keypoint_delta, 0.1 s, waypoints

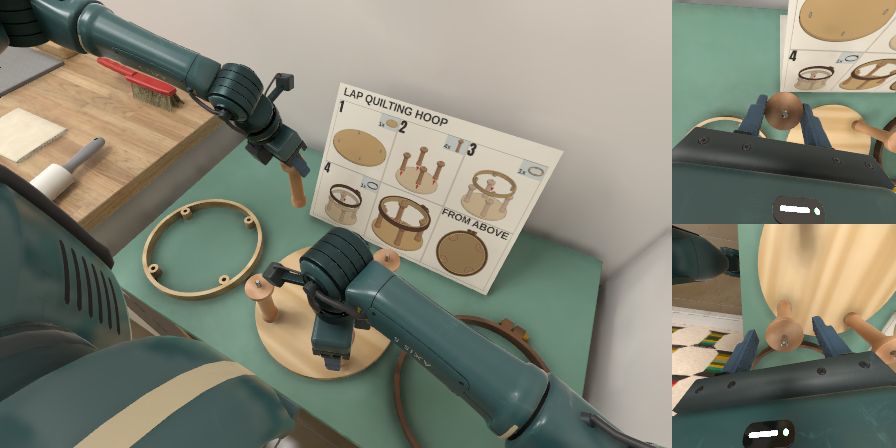R -4 527 190, 0 100 0, 15 0 99, 76. L -88 474 508, 27 92 29, 74 0 -67, 46. Base. Camera 658, -1 80 61, 100 1 0

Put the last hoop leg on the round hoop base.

R500500500499500500501499500 L522513402495500504512500493 B500500500
